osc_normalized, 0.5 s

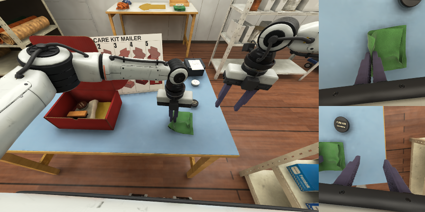R 462 -254 127, 0 0 -100, -22 -97 0, 62. L 453 -46 24, -1 -6 -100, -10 -99 6, 6. Base. Head 3 50. Camera 147 4 489, 64 3 -77, 5 -100 0

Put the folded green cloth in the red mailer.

[0.065, 0.047, -0.006, 0.001, -0.001, -0.014, 0.04, 0.040, 0.280, 0.303, 0.075, -0.009, 0.055, 0.98, 0.000, 0.000, 0.000, 0.000, 0.000]
